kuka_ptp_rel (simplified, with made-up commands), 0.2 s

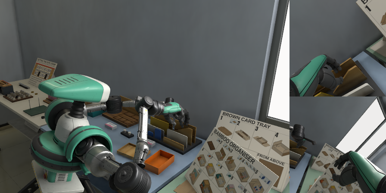R joints -37 95 94 135 69 -74 53, 497 -262 1097, 49 0 -87, 87 0 49, 20, tips 15 30 125, 24 64 126, 6 65 125, -10 40 66, -22 39 59. L joints 108 1 -85 46 44 -72 66, 776 14 897, 19 5 -98, -94 -27 -20, 18, tips 15 -30 125, 24 -63 126, 6 -63 126, -10 -40 66, -21 -39 59. Torso joints 130. Base. Camera -199 -1136 1605, 48 81 -33, 86 -51 1

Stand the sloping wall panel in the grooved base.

R: GRIP(19.6)
L: PTP_REL {A1 -0.55, A2 0.35, A3 -0.14, A4 0.69, A5 -0.27, A6 0.42, A7 0.14}
L: GRIP(18.1)
